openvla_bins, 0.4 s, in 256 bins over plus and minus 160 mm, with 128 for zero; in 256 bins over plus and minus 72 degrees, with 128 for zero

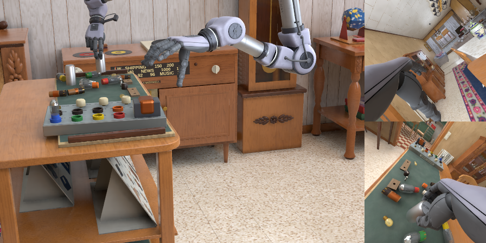R -359 -291 2390, 2 95 32, -3 32 -95, 37, tips 15 20 125, 23 72 125, 5 72 125, -11 40 61, -27 37 55. L -50 -132 1460, -49 87 -5, 74 44 50, 96, tips 15 12 123, 26 -105 124, 5 -106 125, -16 -106 122, -40 -102 103. Base. Camera 573, -2 -95 -31

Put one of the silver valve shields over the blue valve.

125 113 74 127 132 123 58 128 131 127 128 127 128 128 127 128 128 129 126 128 129 126 128 128 128 128 128 128 255 128 128 128 128 128 128 128 128 128 128 128 128 128 128 128 128 128 128
